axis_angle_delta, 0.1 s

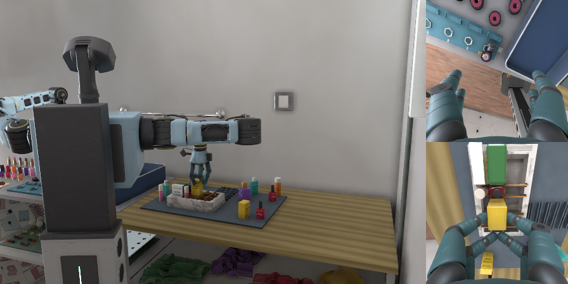R 345 -337 118, 1 0 -100, 90 -43 1, 24, tips 19 -20 130, 19 20 131, -19 8 127, -19 -6 127. L 508 285 254, 0 0 -100, 0 -100 0, 112, tips 19 66 131, 19 -66 131, -19 -66 131, -19 66 131. Base. Camera -1180 -402 599, 98 1 -20, 0 -100 -2

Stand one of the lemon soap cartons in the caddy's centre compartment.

right position: 0.0 -0.1 -1.8; rotation: 0.40 -0.90 0.16 0.2; gripper: 0.9; thumb: 0.0 0.8 -0.3; index: 0.0 -1.3 -0.4; middle: 0.0 -0.1 0.0; ring: 0.0 0.1 -0.1
left position: 0.0 0.0 0.0
base: 0.0 0.0 0.0
